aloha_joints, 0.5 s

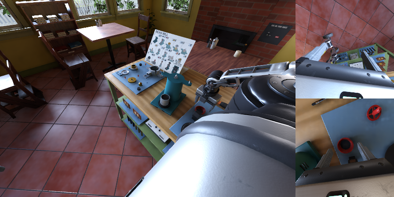R joints 84 113 -120 108 -112 56 -80, 181 -566 851, -2 -18 -98, -100 9 0, 78. L joints 69 62 -68 124 -96 98 -61, 359 240 1004, 0 0 -100, 87 -50 0, 110. Torso joints 469. Base. Head -42 47. Camera 99 -53 1342, 51 -46 -73, -67 -74 0
[1.200, 1.080, -1.181, 2.161, -1.677, 1.718, -1.056, 1.00, 1.464, 1.967, -2.100, 1.893, -1.963, 0.986, -1.392, 0.71, 0.469, 0.000, 0.000, 0.000, -0.732, 0.820]

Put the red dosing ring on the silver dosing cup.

[1.200, 1.080, -1.181, 2.162, -1.677, 1.718, -1.056, 1.00, 1.442, 1.867, -2.225, 1.817, -1.994, 0.842, -1.311, 0.71, 0.469, 0.000, 0.000, 0.000, -0.731, 0.820]
